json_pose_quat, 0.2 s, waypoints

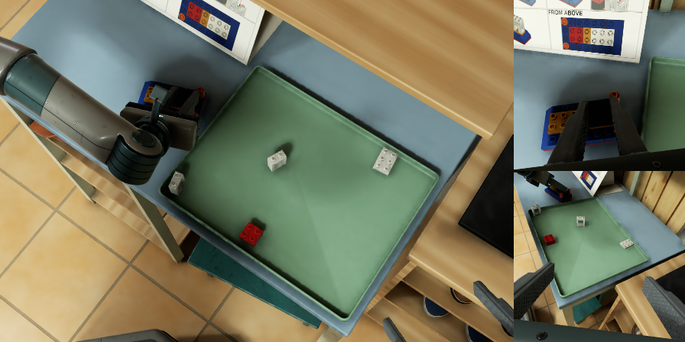R 529 -356 243, 41 64 -65, 84 -54 0, 128. L 646 212 56, 70 29 -66, 38 -93 0, 30. Camera 293 -239 1140, 27 22 -94, 59 -81 -2
{"right": {"position": [0.529, -0.356, 0.243], "rotation": [0.203, -0.796, -0.435, -0.368], "gripper": 0.128}, "left": {"position": [0.646, 0.212, 0.056], "rotation": [0.080, -0.893, -0.174, -0.407], "gripper": 0.030}}

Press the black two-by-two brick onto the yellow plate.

{"right": {"position": [0.529, -0.355, 0.244], "rotation": [0.199, -0.796, -0.437, -0.369]}, "left": {"rotation": [0.078, -0.894, -0.174, -0.405], "gripper": 0.045}}
